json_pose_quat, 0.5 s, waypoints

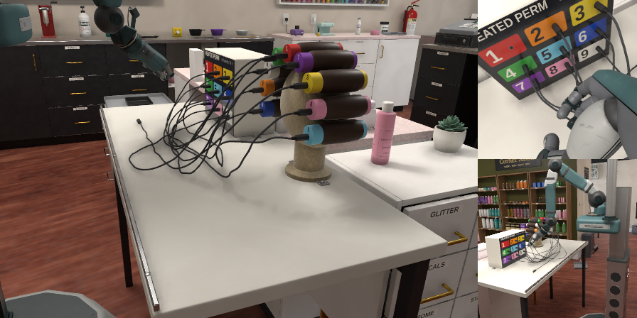R 478 225 166, 23 76 -61, 71 -56 -43, 13, tips 17 27 107, 17 67 108, 7 44 74. Camera 254 -1036 370, 34 87 -36, 93 -36 2
{"arm": {"position": [0.478, 0.225, 0.166], "rotation": [0.354, -0.841, -0.311, -0.266], "gripper": 0.013, "thumb": [0.017, 0.027, 0.107], "index": [0.017, 0.067, 0.108], "middle": [0.007, 0.044, 0.074]}}

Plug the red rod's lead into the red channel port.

{"arm": {"position": [0.411, 0.230, 0.124], "rotation": [0.243, -0.755, -0.558, -0.243], "thumb": [0.018, 0.027, 0.107]}}
